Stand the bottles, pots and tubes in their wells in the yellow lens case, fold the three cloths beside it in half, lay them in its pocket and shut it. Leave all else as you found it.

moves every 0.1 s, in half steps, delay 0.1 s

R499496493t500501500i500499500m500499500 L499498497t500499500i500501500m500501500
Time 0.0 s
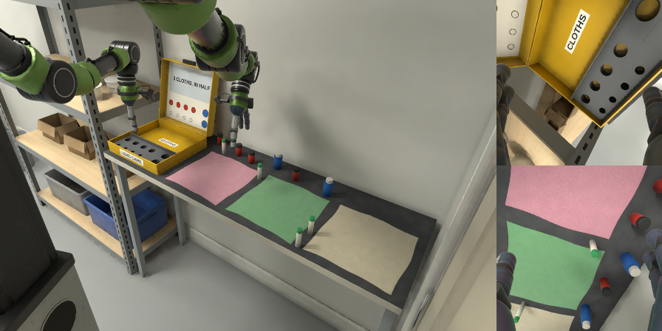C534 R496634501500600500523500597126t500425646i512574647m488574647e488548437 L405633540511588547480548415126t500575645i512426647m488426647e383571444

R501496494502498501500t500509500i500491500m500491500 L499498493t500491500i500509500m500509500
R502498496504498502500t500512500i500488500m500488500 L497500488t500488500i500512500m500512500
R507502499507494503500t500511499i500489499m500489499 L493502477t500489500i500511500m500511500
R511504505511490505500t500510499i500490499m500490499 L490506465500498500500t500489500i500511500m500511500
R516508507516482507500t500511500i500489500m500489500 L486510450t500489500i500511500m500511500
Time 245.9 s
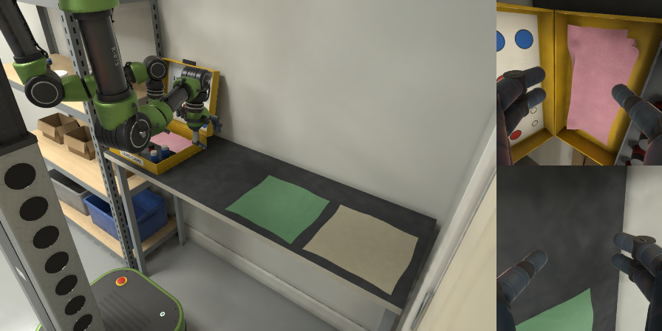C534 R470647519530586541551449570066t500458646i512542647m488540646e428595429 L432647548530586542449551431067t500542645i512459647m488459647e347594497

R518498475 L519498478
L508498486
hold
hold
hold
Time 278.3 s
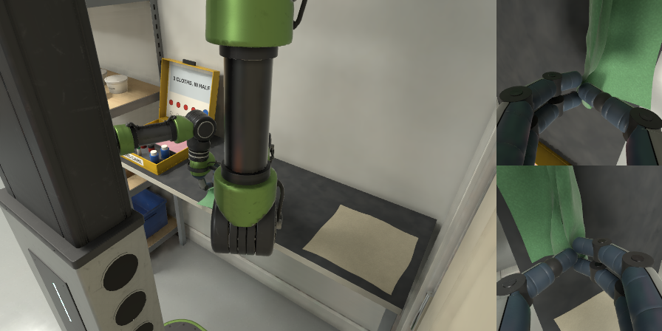C534 R516663446531585543550447568000t500490643i512502644m488500645e502594349 L478663474531585543450553432000t500508643i512494644m488496645e397593417

R484464477507500494500 L482466476507500494500
R484464477507500494500 L482464476507500494500
R484466477507500494500 L483464475507500494500
R484468477507500494500 L483468475507500494500
R482472476506500496500 L481470474507500494500
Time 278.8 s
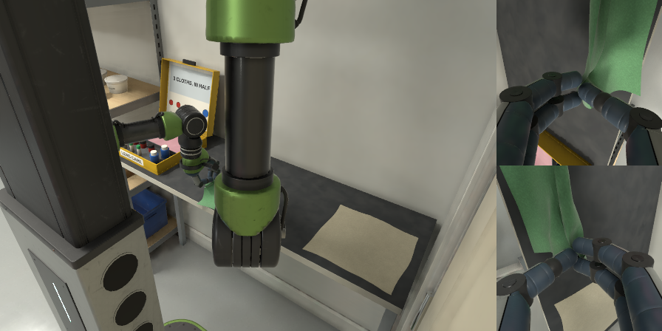C534 R514655442534581547548441566000t500490643i512502644m488500645e503593342 L475656470534581547452558434000t500508643i512494644m488496645e389591414

R483474475506500496500 L480474476506500496500
R481480474 L479478473506500496500
R481482474503500497500 L481482474
R483486475503500497500 L481486474503500497500
R484490477503500497500 L482488476503500497500
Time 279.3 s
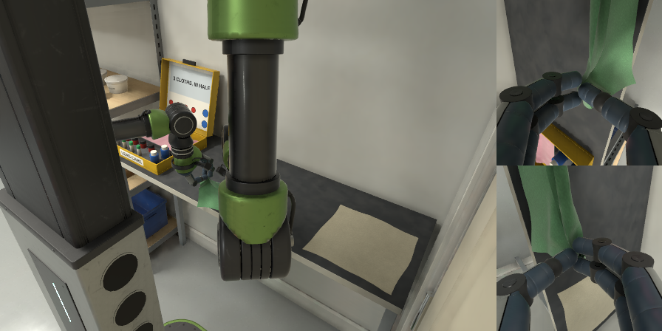C534 R510650437537578550546438563000t500490643i512502644m488500645e506591335 L471651465536578550454562437000t500508643i512494644m488496645e380588413

R485492480 L485492480
R488494483503500499500 L488494483
R491496487 L491496487501500498500
hold
R497498497
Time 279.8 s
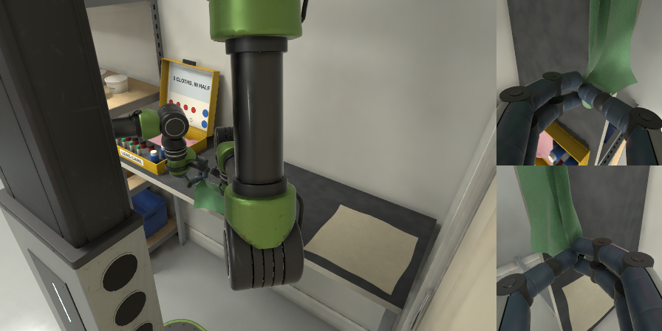C534 R507649434538577552545436562000t500490643i512502644m488500645e508589331 L468649461537577552455564438000t500508643i512494644m488496645e375586413

R499498497 L499498497
hold
hold
L498500499
hold
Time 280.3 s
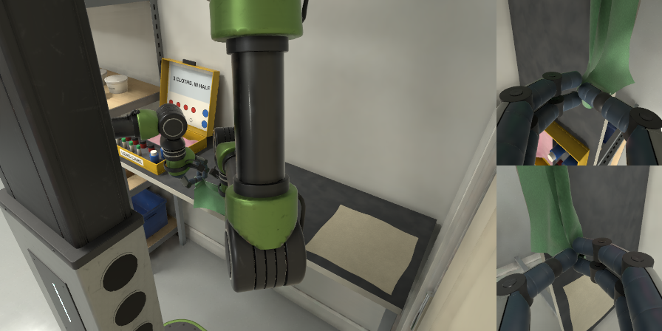C534 R507649433538577552545436562000t500490643i512502644m488500645e509589330 L468649461538577552455564438000t500508643i512494644m488496645e374585414

hold
hold
R502500501
hold
hold
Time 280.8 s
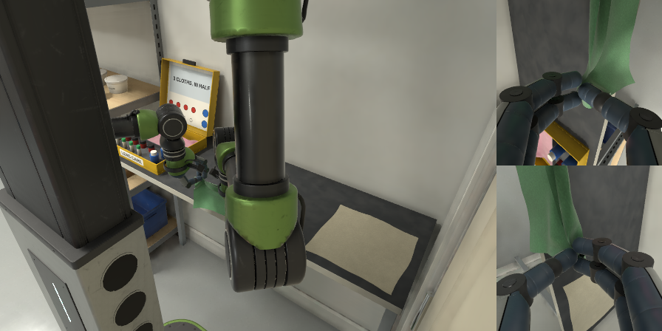C534 R507649433538577552545436562000t500490643i512502644m488500645e509589330 L468649461538577552455564438000t500508643i512494644m488496645e374585413

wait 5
R499502497 L501502498
R499506497 L499506497
R497508497 L497508497
R497512497 L497512497
R495514496 L495516496
